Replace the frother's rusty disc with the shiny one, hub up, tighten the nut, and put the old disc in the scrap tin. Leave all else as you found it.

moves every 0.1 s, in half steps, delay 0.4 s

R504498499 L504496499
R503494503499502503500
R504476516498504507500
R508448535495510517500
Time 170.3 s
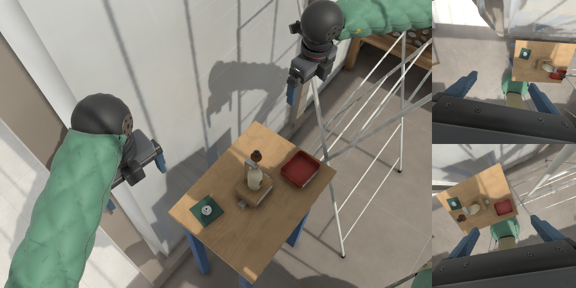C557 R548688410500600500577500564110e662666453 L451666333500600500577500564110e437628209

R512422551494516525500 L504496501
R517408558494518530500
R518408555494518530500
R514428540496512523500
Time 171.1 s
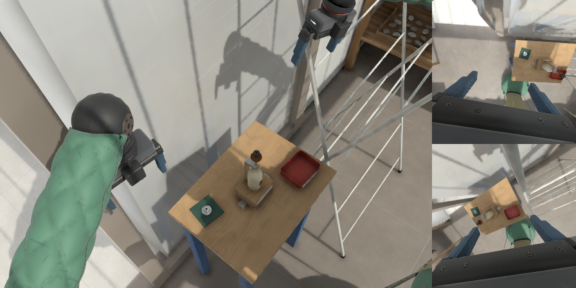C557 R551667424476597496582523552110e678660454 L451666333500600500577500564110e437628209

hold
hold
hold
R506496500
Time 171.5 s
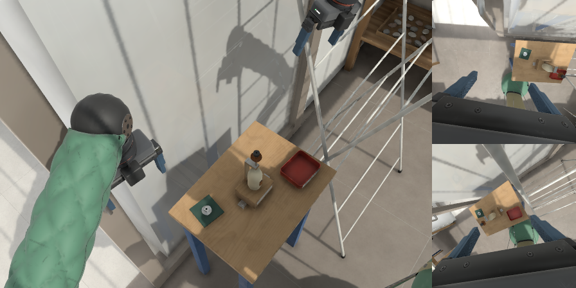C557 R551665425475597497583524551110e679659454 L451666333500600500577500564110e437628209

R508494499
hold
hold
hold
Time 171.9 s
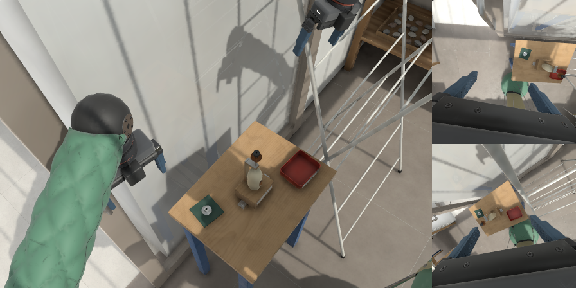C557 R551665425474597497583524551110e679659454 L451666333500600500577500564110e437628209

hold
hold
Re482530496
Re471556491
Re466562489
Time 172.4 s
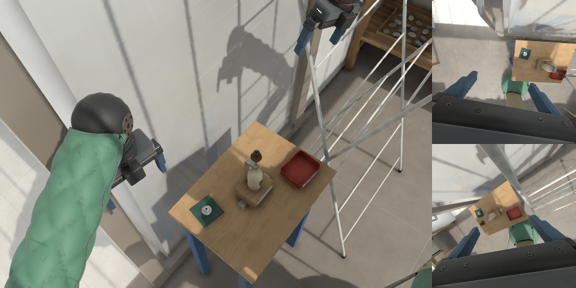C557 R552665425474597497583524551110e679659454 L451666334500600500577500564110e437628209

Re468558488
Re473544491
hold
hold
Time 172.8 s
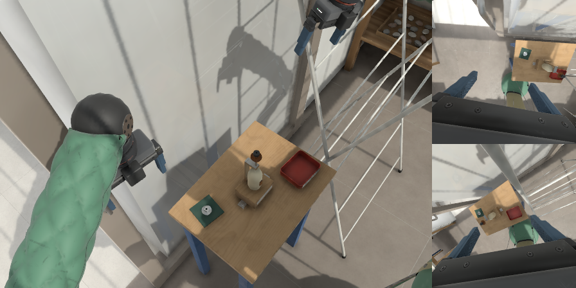C557 R552665425474597497583524551110e676667452 L451666333500600500577500564110e437628209

hold
hold
hold
hold
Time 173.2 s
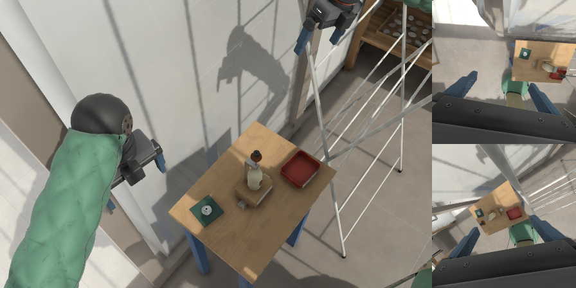C557 R552665425475597497583524551110e674672451 L451666334500600500577500564110e437628209

L505498502500502500500
L509500507500506500500
L514504514500514500500
L518508521500522500500e491502535
L523512528502528499500e492496541
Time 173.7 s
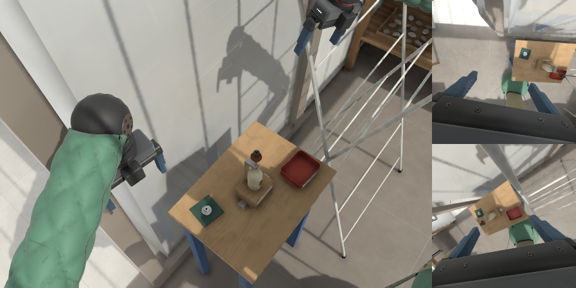C557 R552665425475597497583524551110e674672451 L451666333500600500577500564110e437628209

L528514537502534499500e490494548
L534518541502540499500e489496553
L542522546503548501500e489496564
L546526549503554501500e489500570
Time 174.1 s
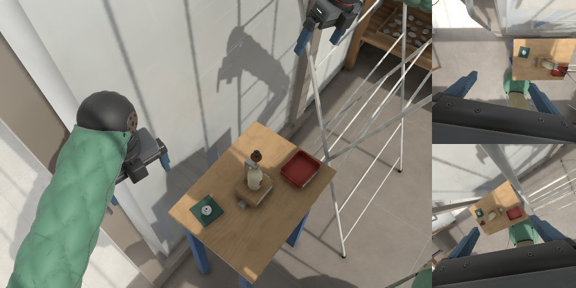C557 R552665425475597497583524551110e674672451 L453668337500600500584499555110e435628213

L551528554502558499500e490494574
R504500499 L556534554502562499500e492492577
L558532554502566499500e494496583
L563532556503570501500e495488587
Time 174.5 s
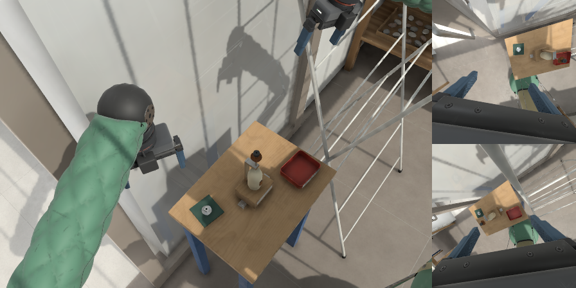C557 R552665425475597497583524551110e674671451 L460673346501600501596499527110e434627223

L567540555503572501500e498486588
L570540551503574501500e502492593
L566536548503574501500e504488588
L567540544501574502500e507486591
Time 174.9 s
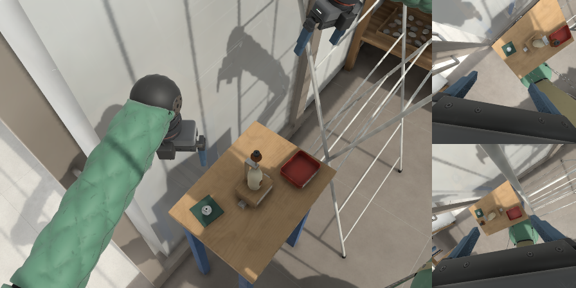C557 R552665425475597497583524551110e674671451 L471680357502600502598498482110e432624238

L567540539501574502500e508490586
L564536536500572500500e512486585
L562538531500570500500e511488579
L561538527503568501500e515488576
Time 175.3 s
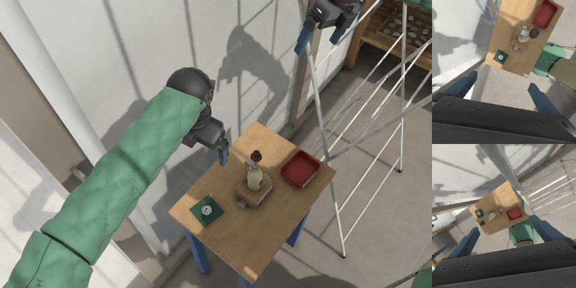C557 R552665425475597497583524551110e673672451 L484689368502600502575500434110e433621254

L555534523503562501500e518490572
L551532518501560502500e519488570
L544528516500554500500e519492563
L540526511500550500500e515496554
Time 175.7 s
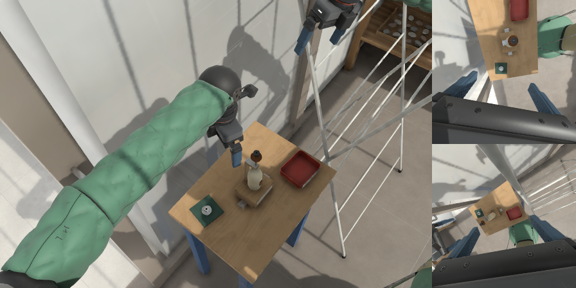C557 R552665425474597497583524551110e674672451 L497697376502600501533500406110e435617270

L534524507501542502500e516496550
L529520504501536502500e513498542
L523516504500530500500e514498538
L516510503500522500500e510502528
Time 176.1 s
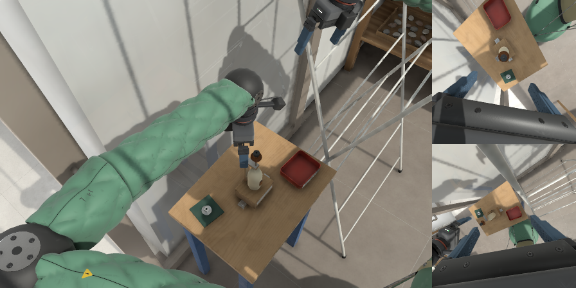C557 R552665425474597497583524551110e674672451 L507705381501600500492500400110e438614281

L511506500500516500500e508506523
L508502497500508500500e502508512
Le504506511
hold
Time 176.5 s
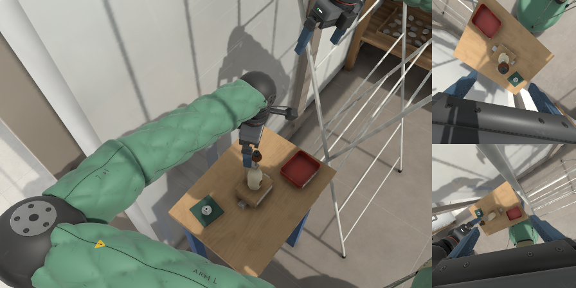C557 R552665425474597497583524551110e674672451 L513709382500600500467500405110e441612288

hold
hold
hold
hold
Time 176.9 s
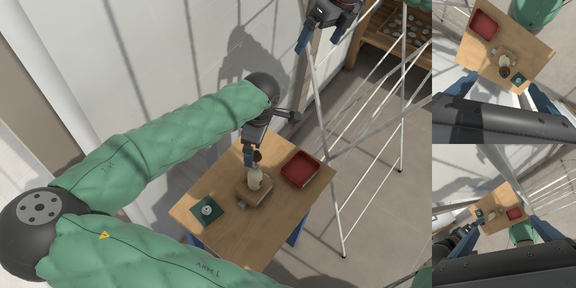C557 R552665425474597497583524551110e674672451 L514710382500600500462500407110e441612289

L498496494
hold
hold
L501496496
hold
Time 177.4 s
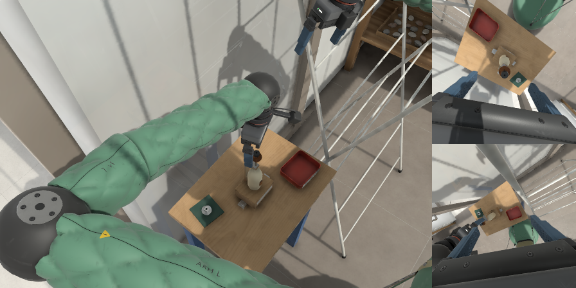C557 R552665426474597497583524551110e674672451 L514710382500600500463500407110e441612289

L501498497500500500460
L501500497500502500460
L501504497500504500460
L501514497500506500460
L503522497500508500460
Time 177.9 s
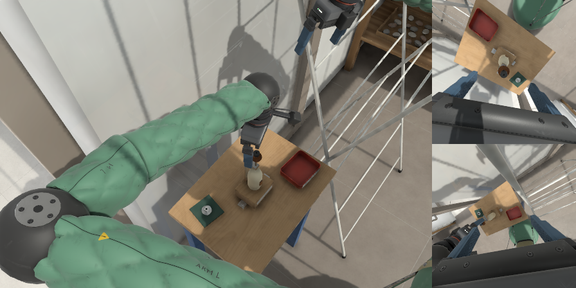C557 R552665425474597497583524551110e674672451 L514710382500600500463500407110e441612288

L502528495500508500462
L502528495
L501522497
L501514497
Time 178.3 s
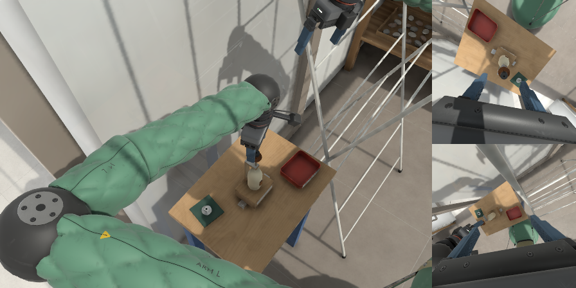C557 R552665425474597497583524551110e674672451 L515713382500600500459500409049e441613289

L501508497
hold
hold
L499496496502500499468
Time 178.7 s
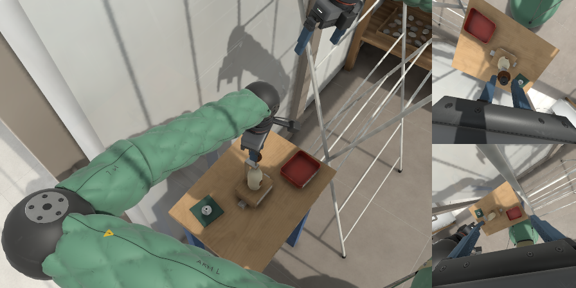C557 R552665425474597497583524551110e674672451 L515718382500600500457500410032e441617290

hold
L501498496500500500500
hold
L501498497
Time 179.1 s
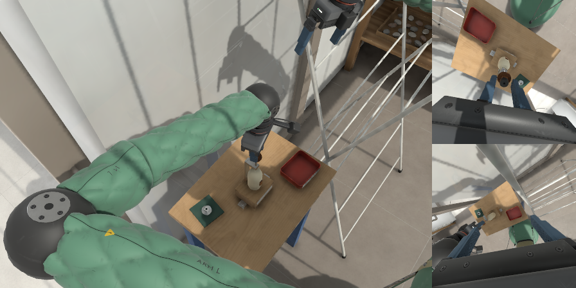C557 R552665425474597497583524551110e674672451 L515718382500600500457500410032e441617290

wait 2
L501498497500454500500e503504509
L501498497500408500500
L501498497500386500500e499512504
L501498496500382500500
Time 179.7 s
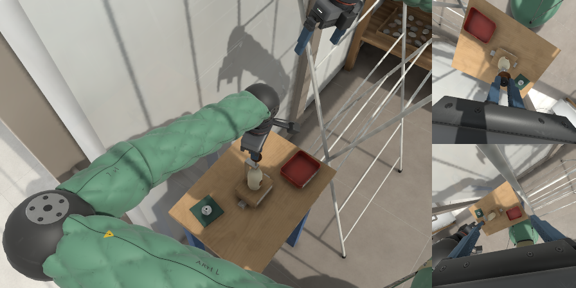C557 R552665425474597497583524551110e674672451 L515718382500600500457500410016e441617290

L501498497500384500500e503512508
L501498497500386500500
L501498497500384500500e503512508
L501498497500382500500
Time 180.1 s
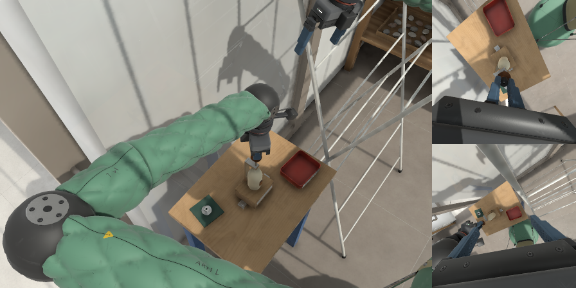C557 R552665426474597497583524551110e674671451 L515718382500600500528500404016e440618290

L501498497500382500500e499516504
L501498497500382500500e499514503
L501498497500386500500
L501498497500384500500e498514501
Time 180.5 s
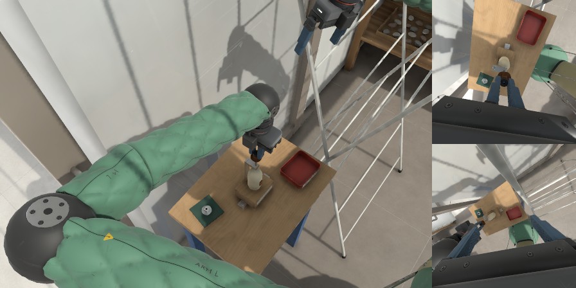C557 R552665425474597497583524551110e674672451 L515718382500600500589500454016e440619290

L501498497500382500500
L501498497500382500500e498514501
L501498497501386502500
L501498497501386502500e499514503
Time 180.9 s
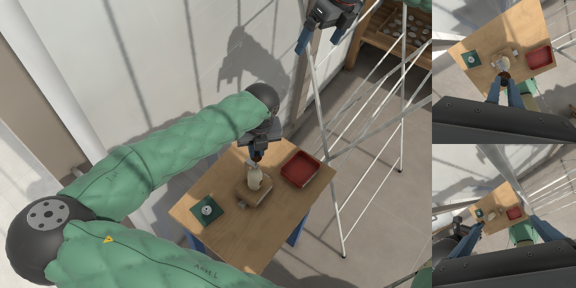C557 R552665425474597497583524551110e674672451 L515718382500600500594500535016e440621289

L501498497501382502500e499514503
L501498497500384500500e499512503
L501498497500384500500
L501498497500392500500e498514501
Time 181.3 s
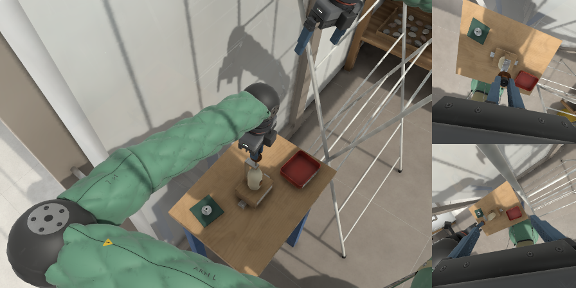C557 R552665425474597497583524551110e674672451 L515718382500600500537500593016e440623289

L501498497500428500500
L501498497500472500500
hold
hold
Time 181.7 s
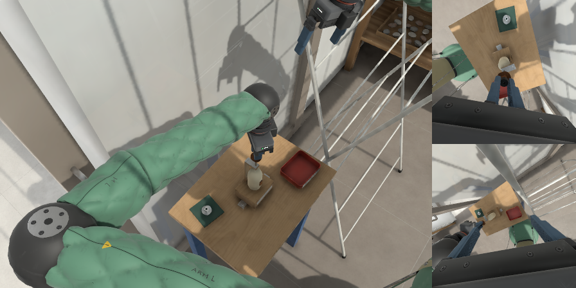C557 R552665425474597497583524551110e674671451 L515718382500600500458500591016e439624288

L501498497500516500510
L501498497500536500509
L501498497500570500500e503502508
L499498496500596500500e502498506
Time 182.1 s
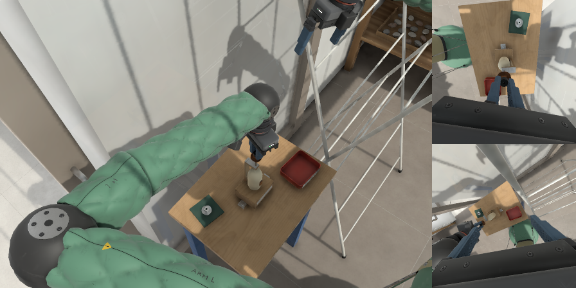C557 R552665425474597497583524551110e674672451 L515718382500600500447500585016e439624288

L499496496500610500500e502494506
L501496497502612499500
L501498497499614498500e503496509
L499498496500614500500
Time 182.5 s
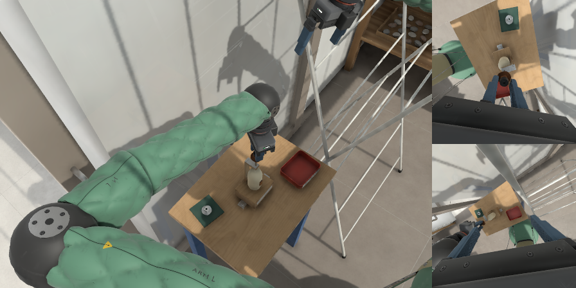C557 R552665425474597496583524551110e674672451 L515718382500600500489500599025e440624289

L499496498500614500500e503494509
L501498496500612500500
L499498498500614500500e503498508
L499498496500616500500
